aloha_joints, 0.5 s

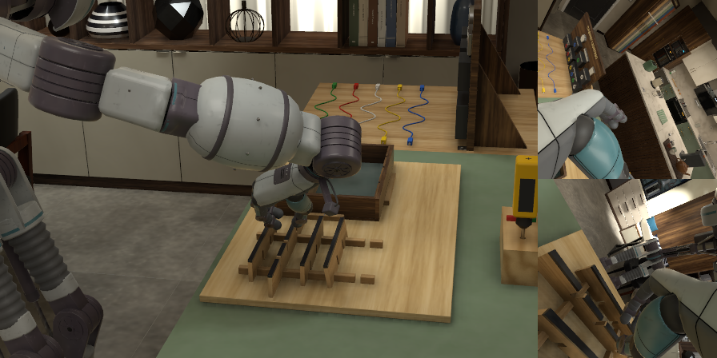R joints 103 31 -110 63 -40 95 8, 711 -142 95, -6 58 -81, -100 -10 0, 18, tips 21 39 153, 30 77 154, 5 77 154. L joints 2 144 39 127 -113 56 20, 677 141 657, 84 -49 -21, -39 -83 40, 119, tips 21 14 152, 30 -130 154, 6 -130 154. Torso joints 523. Camera 1195 -1586 807, -31 87 -38, 95 32 -3
[0.036, 2.508, 0.675, 2.210, -1.978, 0.969, 0.353, 1.00, 0.021, 0.014, 0.152, 0.030, -0.130, 0.154, 0.006, -0.130, 0.154, 1.801, 0.541, -1.911, 1.108, -0.693, 1.664, 0.136, 0.15, 0.021, 0.039, 0.153, 0.030, 0.077, 0.154, 0.005, 0.077, 0.154, 0.523]

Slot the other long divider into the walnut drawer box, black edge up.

[0.030, 2.509, 0.674, 2.210, -1.981, 0.968, 0.356, 1.00, 0.021, 0.014, 0.152, 0.030, -0.130, 0.154, 0.006, -0.130, 0.154, 1.760, 0.510, -1.932, 1.048, -0.700, 1.655, 0.082, 0.15, 0.021, 0.039, 0.153, 0.030, 0.076, 0.154, 0.005, 0.077, 0.154, 0.524]
